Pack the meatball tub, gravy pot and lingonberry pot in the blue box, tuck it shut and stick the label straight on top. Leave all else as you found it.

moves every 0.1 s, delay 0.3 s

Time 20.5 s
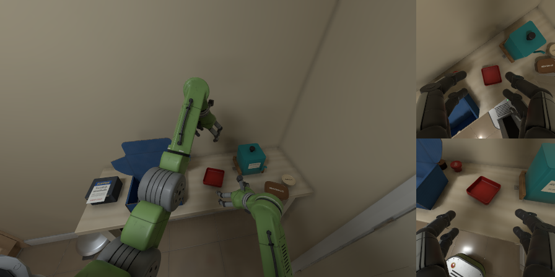C539 R526655344473571566592500538107t518438647i518561646m482561646r482439647e549646235 L499605387516594531589500454069t518543647i518458647m482458647r482542647e469588306

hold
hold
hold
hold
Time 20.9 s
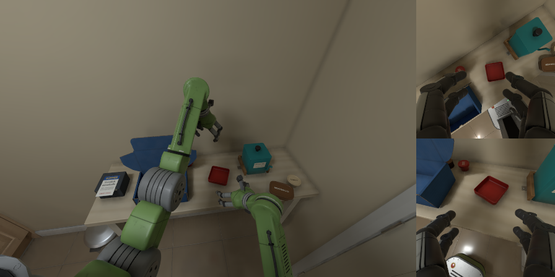C539 R525656343473571565592500538107t518438647i518561646m482561646r482439647e548646233 L498606387515594530589500454069t518543647i518458647m482458647r482542647e469588305

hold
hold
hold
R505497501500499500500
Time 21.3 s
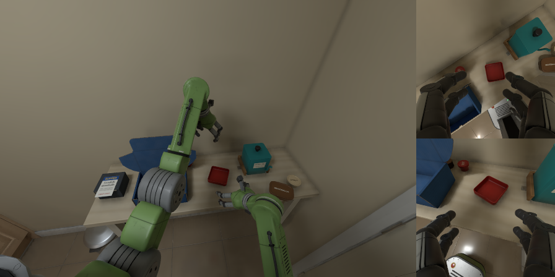C539 R525655343473571565592500538107t518438647i518561646m482561646r482439647e549646234 L499605386516594531589500454069t518543647i518458647m482458647r482542647e469588305

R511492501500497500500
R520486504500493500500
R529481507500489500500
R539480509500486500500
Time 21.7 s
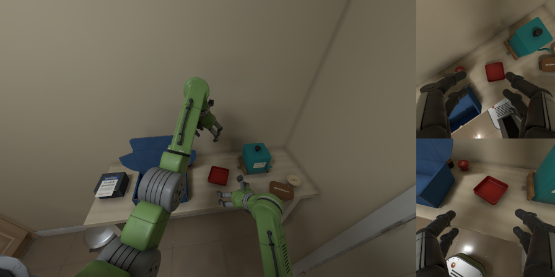C539 R526655343472571565592500539107t518438647i518561646m482561646r482439647e548646234 L498606386515594530589500454069t518543647i518458647m482458647r482542647e469588305

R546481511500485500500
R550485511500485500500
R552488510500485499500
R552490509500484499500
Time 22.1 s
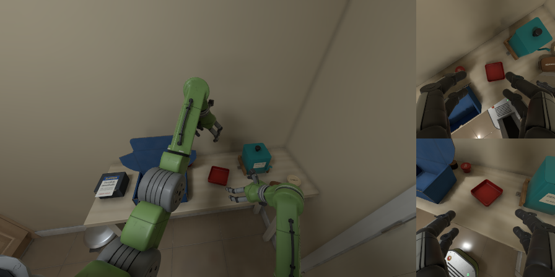C539 R540647347461570559584500555107t518438647i518561646m482561646r482439646e551643248 L499606387516594531589500454069t518543647i518458647m482458647r482542647e469588305

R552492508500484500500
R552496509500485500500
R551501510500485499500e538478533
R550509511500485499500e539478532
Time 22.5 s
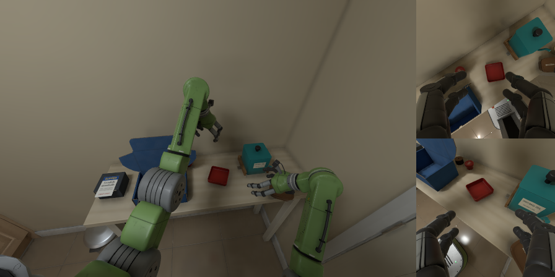C539 R562643351448570549568500573107t518438647i518561646m482561646r482439646e563635264 L498606386516594531589500454069t518543647i518458647m482458647r482542647e469588305

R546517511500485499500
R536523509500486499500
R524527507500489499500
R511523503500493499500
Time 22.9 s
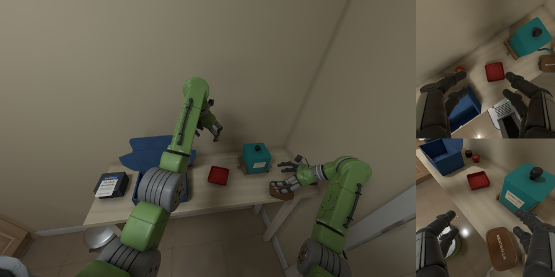C539 R584645355438570535550500587107t518438647i518561646m482561646r482439646e580624277 L498605386515594531589500454069t518543647i518458647m482458647r482542647e469587305

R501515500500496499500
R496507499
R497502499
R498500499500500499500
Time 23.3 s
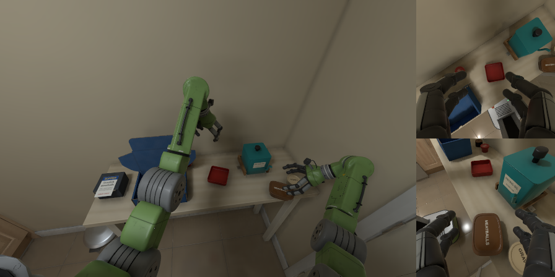C539 R594655358433570525535500593107t518438647i518561646m482561646r482439646e586621283 L498605386515594531589500454069t518543647i518458647m482458647r482542647e468587304

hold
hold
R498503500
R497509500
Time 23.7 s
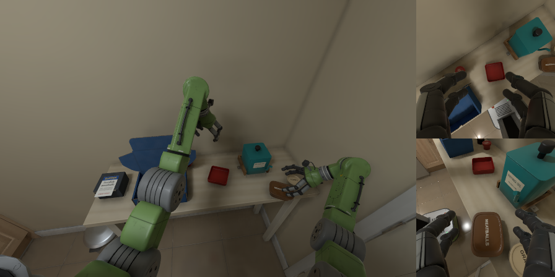C539 R593656358433570525535500594107t518438647i518561646m482561646r482439646e586621283 L498605386515594531589500454069t518543647i518458647m482458647r482542647e469587305

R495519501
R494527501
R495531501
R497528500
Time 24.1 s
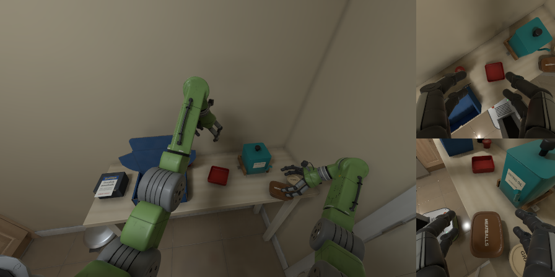C539 R593659359433571525535500594107t518438647i518561646m482561646r482439646e585623284 L498605386515594531589500454069t518543647i518458647m482458647r482542647e469587304

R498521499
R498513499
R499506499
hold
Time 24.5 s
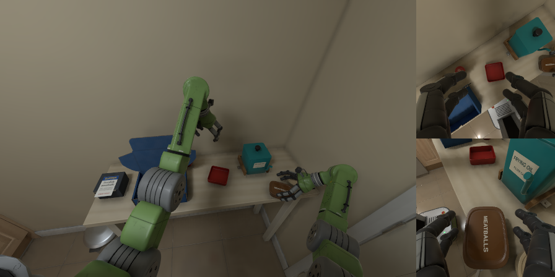C539 R591672359433570524534500594107t518438647i518561646m482561646r482439646e584626283 L498605386515594531589500454069t518543647i518458647m482458647r482542647e469587304

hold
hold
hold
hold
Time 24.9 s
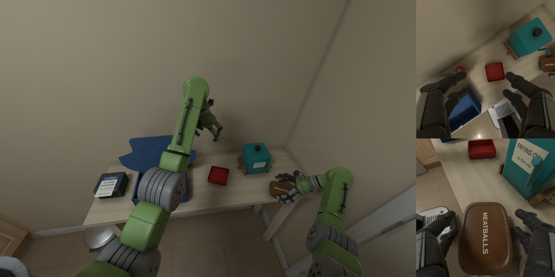C539 R591675359434571525535500594107t518438647i518561646m482561646r482439646e584626284 L498605386515594531589500454069t518543647i518458647m482458647r482542647e469587304

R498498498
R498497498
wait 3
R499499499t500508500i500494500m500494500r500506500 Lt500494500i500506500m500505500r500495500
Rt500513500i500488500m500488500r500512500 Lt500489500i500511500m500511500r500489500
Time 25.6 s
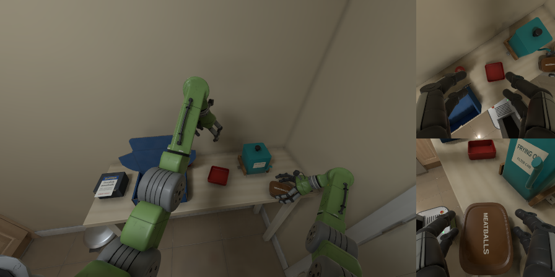C539 R591674359434570525535500594107t518438647i518561646m482561646r482439646e584626283 L498605386515594531589500454069t518543647i518458647m482458647r482542647e469587304

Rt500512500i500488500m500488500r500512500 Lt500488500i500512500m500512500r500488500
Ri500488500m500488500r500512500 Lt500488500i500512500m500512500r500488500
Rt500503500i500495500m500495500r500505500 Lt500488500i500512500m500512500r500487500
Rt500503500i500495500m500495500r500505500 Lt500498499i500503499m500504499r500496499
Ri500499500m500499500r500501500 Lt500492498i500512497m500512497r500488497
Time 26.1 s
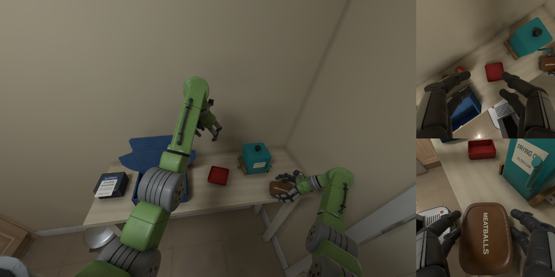C539 R591675359433570525535500594083t518451647i518550646m482550646r482450646e584626283 L498605386515594531589500454047t518531647i518468647m482468647r482532647e469587304

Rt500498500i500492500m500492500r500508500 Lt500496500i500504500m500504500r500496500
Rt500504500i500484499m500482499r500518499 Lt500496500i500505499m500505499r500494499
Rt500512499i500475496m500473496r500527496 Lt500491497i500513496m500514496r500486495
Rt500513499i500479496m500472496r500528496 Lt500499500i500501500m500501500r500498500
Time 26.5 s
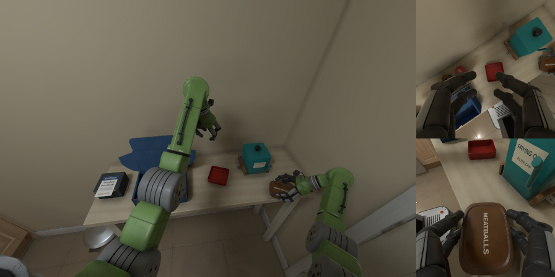C539 R591675359433570525535500594075t518454647i518545646m482547646r482453646e584626283 L498605386515594531589500454026t518521645i518480645m482480645r482520645e469587304

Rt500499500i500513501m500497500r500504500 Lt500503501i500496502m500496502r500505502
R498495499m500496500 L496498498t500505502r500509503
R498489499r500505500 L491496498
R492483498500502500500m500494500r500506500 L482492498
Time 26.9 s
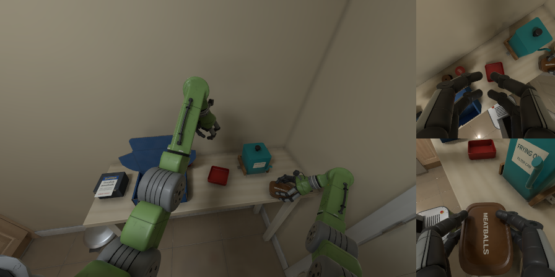C539 R591675359433570525535500594041t518465646i518521643m482545646r482454646e584626283 L498605386515594531589500454014t518516645i518486644m482486644r482513644e469587304

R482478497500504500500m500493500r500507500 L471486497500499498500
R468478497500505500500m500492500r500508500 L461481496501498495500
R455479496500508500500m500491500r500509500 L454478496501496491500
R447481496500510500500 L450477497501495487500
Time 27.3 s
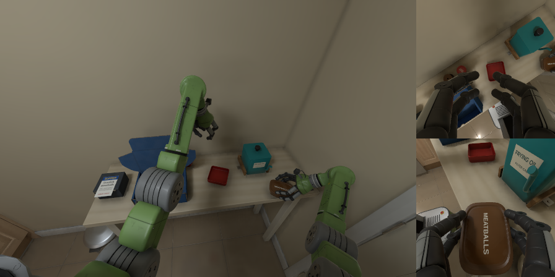C539 R589670359434571526537500593068t518458647i518542646m482547647r482453647e581628281 L493603386516594531589500454023t518520646i518480646m482481646r482520646e464586304

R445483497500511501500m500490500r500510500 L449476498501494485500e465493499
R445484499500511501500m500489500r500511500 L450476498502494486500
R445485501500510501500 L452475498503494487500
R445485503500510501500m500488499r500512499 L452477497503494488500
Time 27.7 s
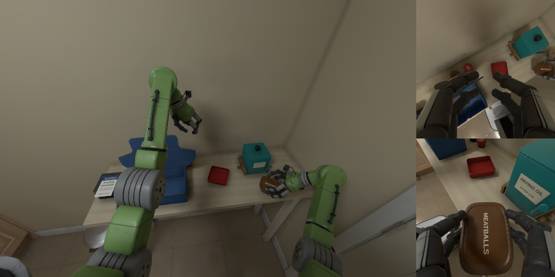C539 R570662359439571534549499587069t518458647i518542646m482546647r482454647e567636271 L475594385528590534591487460024t518520646i518480646m482481646r482520646e451583302

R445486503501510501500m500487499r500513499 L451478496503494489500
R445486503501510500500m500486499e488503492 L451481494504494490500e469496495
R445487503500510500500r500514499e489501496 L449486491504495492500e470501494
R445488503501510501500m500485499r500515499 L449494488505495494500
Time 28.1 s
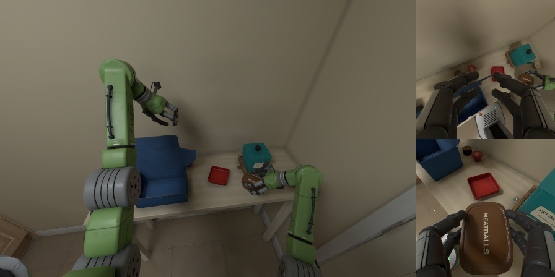C539 R547656360445571544562500578069t518458647i518542646m482546647r482454647e556640264 L454583385541582540590471467024t518520646i518480646m482481646r482520646e437579299

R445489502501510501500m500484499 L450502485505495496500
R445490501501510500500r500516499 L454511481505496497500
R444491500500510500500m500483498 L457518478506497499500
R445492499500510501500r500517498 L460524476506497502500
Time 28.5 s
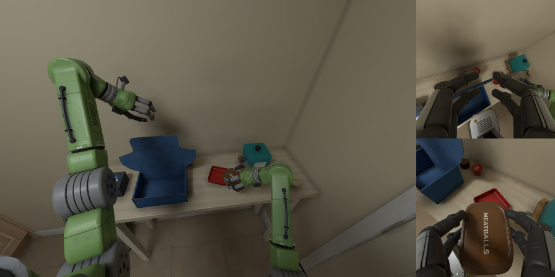C539 R524651362452571552573500568069t518458647i518542646m482546647r482454647e549640260 L433579382546574549589463472024t518520646i518480646m482481646r482520646e426581294

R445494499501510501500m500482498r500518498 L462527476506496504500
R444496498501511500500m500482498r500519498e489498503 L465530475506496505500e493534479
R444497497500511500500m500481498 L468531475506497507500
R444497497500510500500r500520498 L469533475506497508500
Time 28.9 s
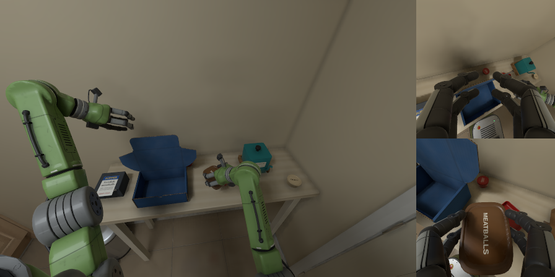C539 R500648363461571558583500556069t518458647i518542646m482546646r482454647e541639261 L414587373543569558590466473024t518520646i518480646m482481646r482520646e421592284

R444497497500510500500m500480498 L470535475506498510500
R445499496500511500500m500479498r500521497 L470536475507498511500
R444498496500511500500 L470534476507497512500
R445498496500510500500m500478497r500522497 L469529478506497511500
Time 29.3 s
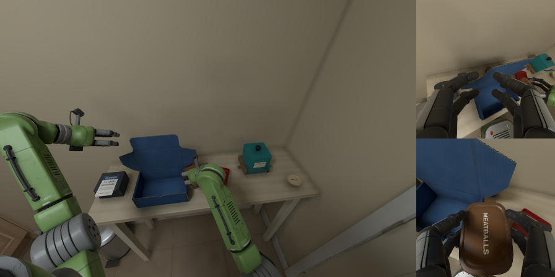C539 R475646363471571564591500542069t518458647i518542646m482546646r482454647e530636265 L399601363533567566594478476024t518520646i518480646m482481646r482520646e420606274

R444497496500510501500r500522497 L469523481504498509500
R447498496500510501500m500477497r500523497 L475516486503499506500
R452498497500509500500 L483510491501499503500
R463498498500507500500m500476497r500524497 L491504494
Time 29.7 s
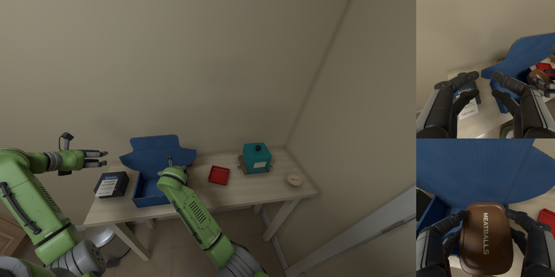C539 R451646362481571568596500527069t518458647i518542646m482546646r482454646e513628270 L385615354520565574597496478024t518520646i518480646m482481646r482520646e421617266

R477498498500505500500m500475497r500525497
R490499498
R498498499r500526496
Rm500474496
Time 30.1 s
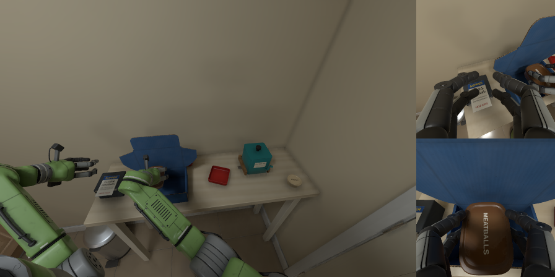C539 R433645361490570570599500514069t518458647i518542646m482546646r482454646e500618273 L378619351517564575598500479024t518520646i518480646m482481646r482520646e421619264

Rm500473496r500527496
hold
R501500499m500472496r500528496
R501504502
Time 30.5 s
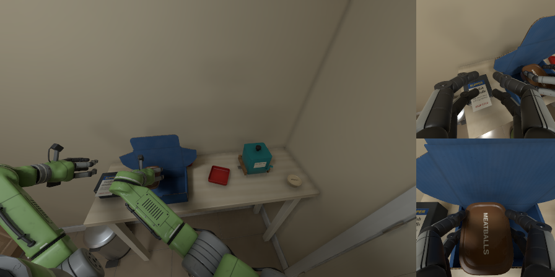C539 R430645361491571570599500513069t518458647i518542646m482546646r482455646e498617274 L378618351516564575598500479024t518520646i518480646m482481646r482520646e421619265

R501509506m500471496r500529496
R502520510
R502531510m500470495r500530495
R502537506
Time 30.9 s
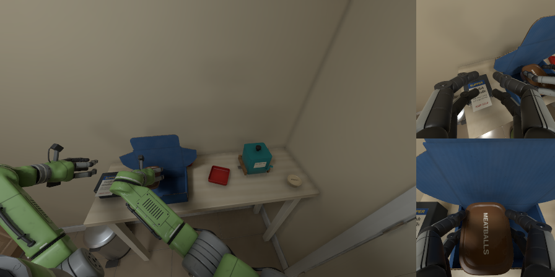C539 R430647362491571570599500513069t518458647i518542646m482545646r482455646e499617275 L378619351516564575598500479024t518520646i518480646m482481646r482520646e421619265

R501539501m500469495r500531495
R501535498 L501499498
R502528498m500468494 L501499498
R502520498r500532494
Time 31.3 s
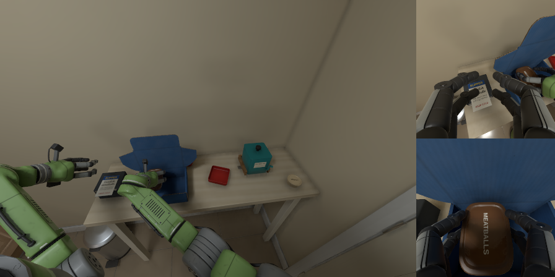C539 R430661366491571570599500513069t518458647i518542646m482545646r482455646e498619276 L378619351516564575598500479024t518520646i518480646m482481646r482520646e421619264

R502513498m500467494r500533494
R501505498
Rm500466494
Rr500534494
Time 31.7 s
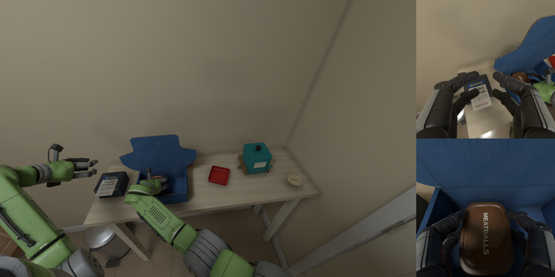C539 R431672366491571570599500513069t518458647i518542646m482545646r482455646e499621276 L378619351516564575598500479024t518520646i518480646m482481646r482520646e421619265

hold
Rt500496500i500504500m500468495r500532495
Rt500491500i500509500m500474497r500526497
Rt500487500i500513500m500480499r500520499
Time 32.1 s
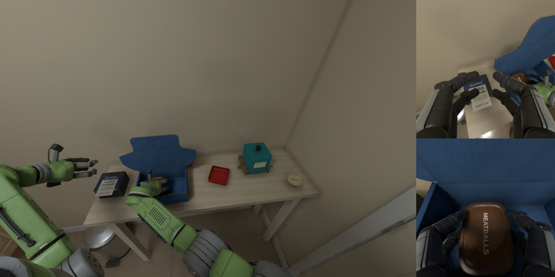C539 R431673366491571570599500513069t518458647i518542646m482545646r482455646e499621276 L378619351516564575598500479024t518520646i518480646m482481646r482520646e421619265

R501499499m500481500r500519500
Rm500483500r500517500
Rm500485500r500515500
Rm500487500r500513500
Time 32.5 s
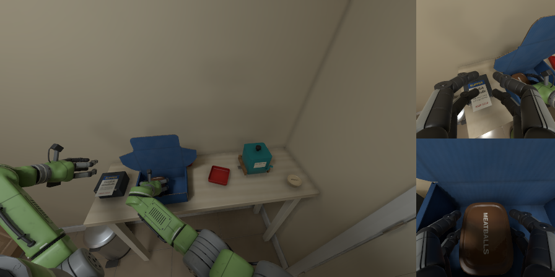C539 R430673366491571570599500513093t518445647i518554646m482546647r482454647e498621276 L378619351516564575598500479024t518520646i518480646m482481646r482520646e421619265

Rm500489500r500511500
Rm500491500r500509500
Rm500492500r500507500
Rm500494500r500505500
Rm500496500r500503500
Rm500498500r500502500
Rm500499500r500500501
Rm500502500r500499500
Rm500503500r500497500
Rm500504499r500496499
Rm500506499r500494499
Rm500506499r500494499
hold
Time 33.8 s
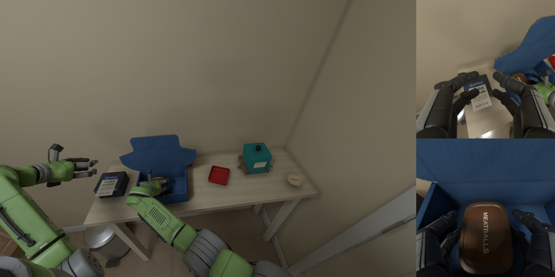C539 R430673366491571570599500514096t518444647i518556646m482550647r482450648e498620276 L378619351516564575598500479024t518520646i518480646m482481646r482520646e421619265

hold
hold
Rm500501500
R501498499500500502500
R502497499500500504500
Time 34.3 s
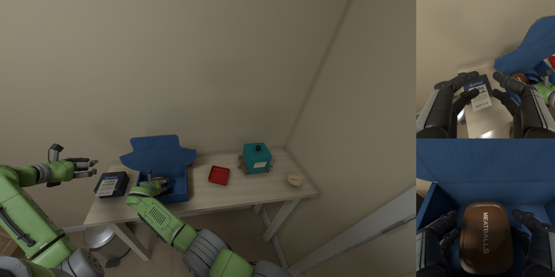C539 R430673366491571570599500513096t518444647i518556646m482555647r482445647e498620276 L378619351516564575598500479024t518520646i518480646m482481646r482520646e421619265

R502495499499500507500
R502494499499500510500
R501493499498500514500
R501492499498500516500
R500491499498500517500
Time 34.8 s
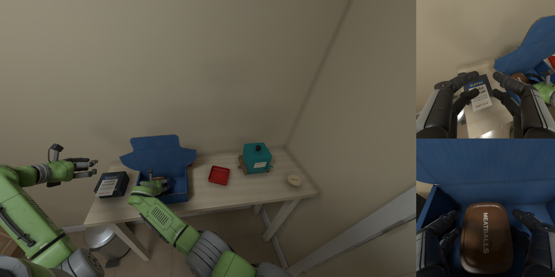C539 R430672366485570569599508513096t518444647i518556646m482556647r482444647e502624275 L378619351516564575598500479024t518520646i518480646m482481646r482520646e421619265

R500493499498500517500
R499493499498499517500
R498493499498499516500
R498494499498500515500
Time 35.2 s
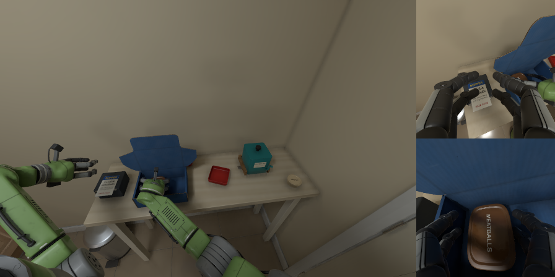C539 R430669366469567567594531512096t518444647i518556646m482557646r482444647e509629273 L378619351516564575598500479024t518520646i518480646m482481646r482520646e421619265

R497494498499500513500m500498500
R498496498499500509500
R499497499500500505500
R504497500
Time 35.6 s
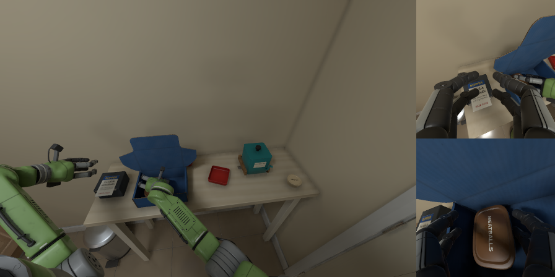C539 R428667366454561565585551512096t518444647i518556646m482557646r482444647e514632272 L378619351516564575598500479024t518520646i518480646m482481646r482520646e420619265

R509494500500500498500
R508483500501500494500
R505471500502500491500
R503464499502500488500m500501500
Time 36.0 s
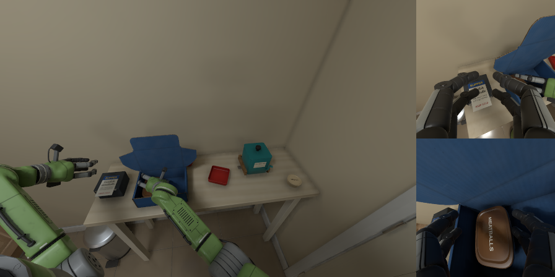C539 R428665366451558565582557511096t518444647i518556646m482556646r482444647e515633271 L378619351516564575598500479024t518520646i518480646m482481646r482520646e421619265

R502463499502500485500
R503468499501500487500
R508475499500500492500
R521481500500499496500
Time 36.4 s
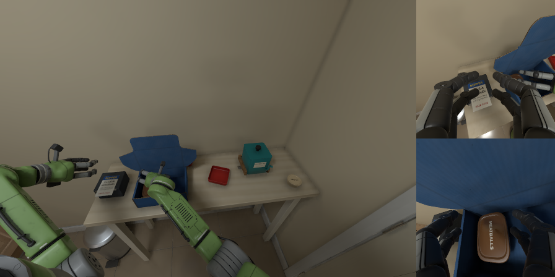C539 R430654366459563566589544513096t518444647i518556646m482556646r482444647e511627273 L378619351516564575598500479024t518520646i518480646m482481646r482520646e420619265

R535484501500499498500
R546485502500498498500
R552486503499498498500
R554487503499498498500
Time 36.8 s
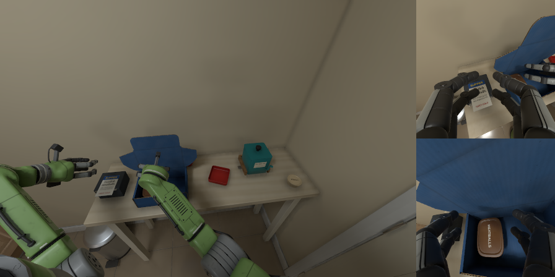C539 R437644366466566566593534514096t518444647i518556646m482556646r482444647e514626273 L378619351517564575598500479024t518520646i518480646m482481646r482520646e421619265

R554487502
R555488502499498498500e523506497
R556488503499498498500e522505499
R556488503499499498500e521503500
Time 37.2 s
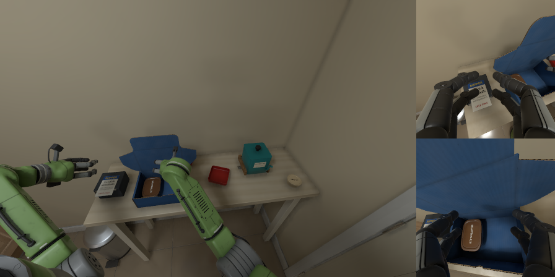C539 R458638367465568565593531517096t518444647i518556646m482556646r482444647e524629271 L378619351516564575598500479024t518520646i518480646m482481646r482520646e420619265

R556489503499499498500e520501501
R556490503498499498500
R555490503498499497500
R555490503498499497500
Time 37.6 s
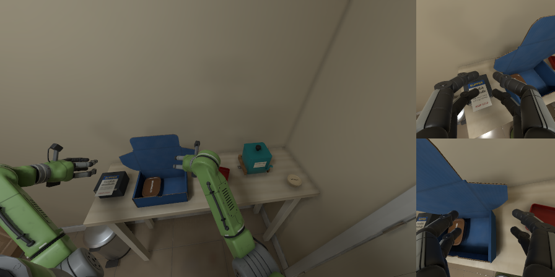C539 R481633369466569563594529519096t518444647i518556646m482556646r482444647e534631270 L378618351517564575598500479024t518520646i518480646m482481646r482520646e420619265

R556491503498499497500
R556493502498499497500
R556494502498499497500
R556495503498500497500
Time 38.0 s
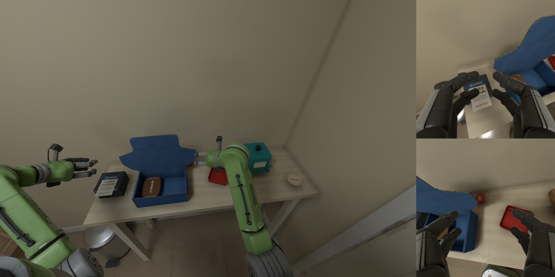C539 R504629370467572561594526520096t518444647i518556646m482556646r482444647e542629271 L378618351517564575598500479024t518520646i518480646m482481646r482520646e420619265

R556496503498500497500e518493509
R556498502497500496500e518494510
R555500502497500496500e519493511
R555503503497500496500e519494510
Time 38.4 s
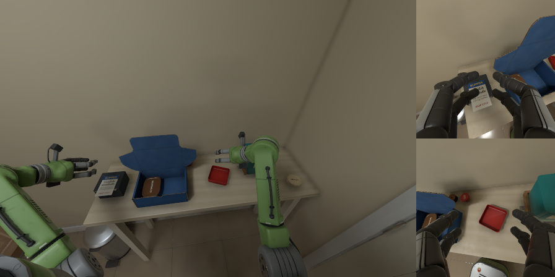C539 R528627371469575559595523521096t518444647i518556646m482556646r482444647e549626274 L378618351517564575598500479024t518520646i518480646m482481646r482520646e420619265

R556506503497501496500
R555507502497501496500
R554509502497501496500
R554512502497501495500
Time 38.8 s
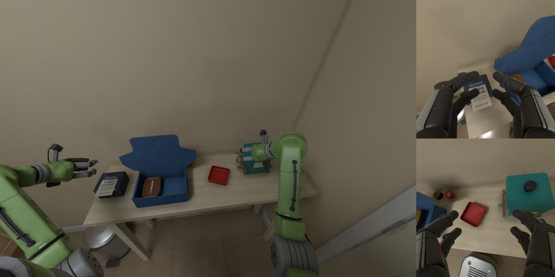C539 R552628373473579555596519521096t518444647i518556646m482556646r482444647e558624278 L378619351516564575598500479024t518520646i518480646m482481646r482520646e420619265

R553514502497501495500
R553516502496501495500
R552517502496502495500e520498511 Le500499501
R551519502497502494500
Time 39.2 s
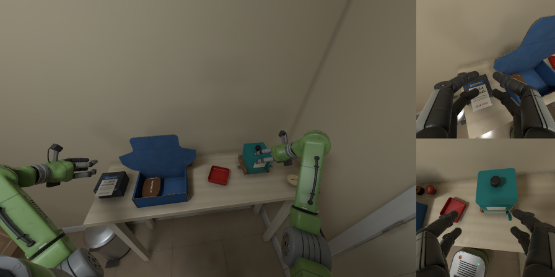C539 R575633374478583551597514519096t518444647i518556646m482556646r482444647e566621281 L378618351516564575598500479024t518520646i518480646m482481646r482520646e420619265

R549521502497502494500
R548523503496502494500
R545527503496502494500
R536530503497502495500
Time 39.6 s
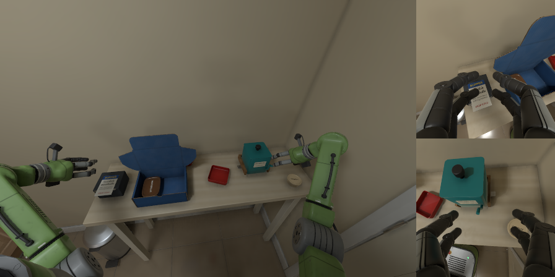C539 R597640375485587547598508517096t518444647i518556646m482556646r482444647e575618285 L378617351516564575598500479024t518520646i518480646m482481646r482520646e420617264

R525531503498501495500
R514525502498501496500
R504517501499501497500
R499508501
